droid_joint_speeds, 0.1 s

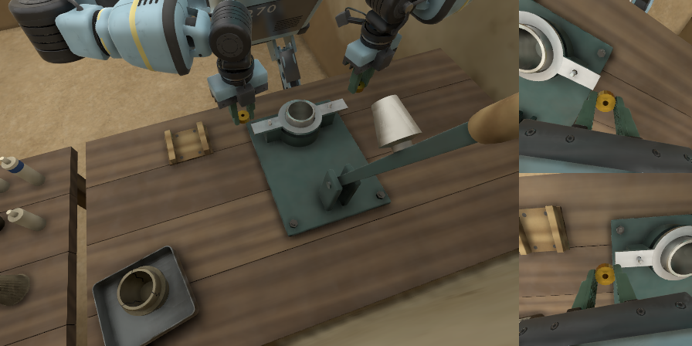R joints 138 49 -96 122 -80 89 -117, 439 -198 115, 1 0 -100, -17 99 0, 27. L joints 132 31 -89 115 99 -92 99, 438 98 115, -1 0 -100, -27 96 0, 27. Torso joints 307. Base. Camera 854 -270 602, -47 11 -88, 30 95 -4

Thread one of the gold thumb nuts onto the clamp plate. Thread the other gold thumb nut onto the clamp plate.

[-0.02, -0.43, 0.01, -0.13, 0.04, -0.06, -1.41, 1.00, 0.08, -0.38, -0.09, -0.23, 0.05, 0.10, 1.95, 1.00, 0.001, 0.000, 0.000, 0.00]
